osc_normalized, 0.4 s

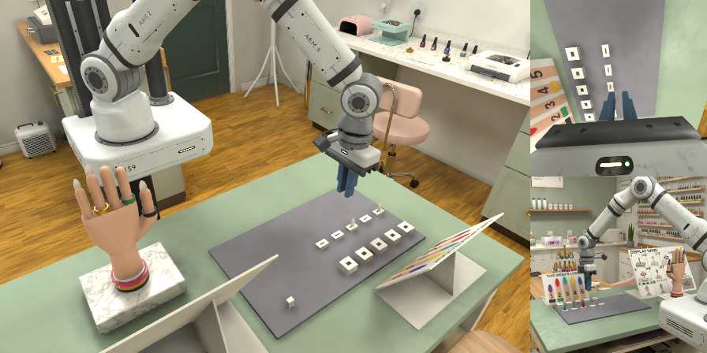R 560 317 981, 0 -1 -100, -100 1 0, 12. Base. Camera 975 -215 1478, -66 48 -58, 59 81 0

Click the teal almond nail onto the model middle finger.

[0.121, 0.501, -0.246, 0.000, 0.000, 0.000, 0.77, 0.000, 0.000, 0.000]
